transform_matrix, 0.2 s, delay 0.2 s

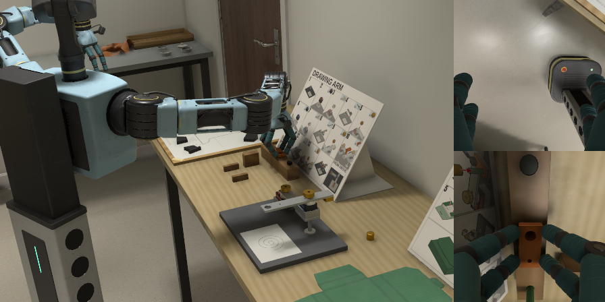R 572 -259 61, 0 0 -100, -86 51 0, 20, tips 18 -17 130, 19 20 131, -19 18 131, -19 -18 130. L 406 427 290, 0 0 -100, 0 -100 0, 112, tips 19 66 131, 19 -66 131, -19 -66 131, -19 66 131. Base. Camera -816 -1293 830, 68 61 -40, 64 -76 -8
right matrix: -0.508 -0.862 0.004 0.572 -0.862 0.508 -0.001 -0.259 -0.001 -0.004 -1.000 0.061; gripper: 0.020; thumb: 0.018 -0.017 0.130; index: 0.019 0.020 0.131; middle: -0.019 0.018 0.131; ring: -0.019 -0.018 0.130
left matrix: 1.000 0.002 -0.002 0.406 0.002 -1.000 -0.002 0.427 -0.002 0.002 -1.000 0.290; gripper: 0.112; thumb: 0.019 0.066 0.131; index: 0.019 -0.066 0.131; middle: -0.019 -0.066 0.131; ring: -0.019 0.066 0.131
base: 0.000 0.000 0.000

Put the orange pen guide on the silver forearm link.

right matrix: -0.508 -0.862 0.004 0.572 -0.862 0.508 -0.002 -0.259 0.000 -0.004 -1.000 0.090; gripper: 0.005; thumb: 0.018 -0.012 0.130; index: 0.019 0.014 0.129; middle: -0.019 0.013 0.129; ring: -0.019 -0.014 0.129
left matrix: 1.000 0.002 -0.002 0.406 0.002 -1.000 -0.003 0.427 -0.002 0.003 -1.000 0.290
